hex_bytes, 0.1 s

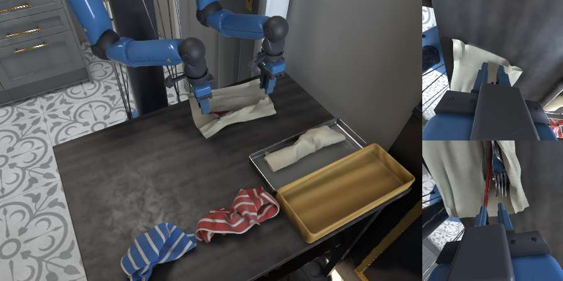R -27 739 782, 13 99 5, 31 1 -95, 24. L 188 738 879, 0 100 0, 46 0 -89, 22. Base. Camera 790, 0 76 65, 100 1 0

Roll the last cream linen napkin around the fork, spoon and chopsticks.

8097DD8327E47AC8BEC75800800800800800800C44800800800
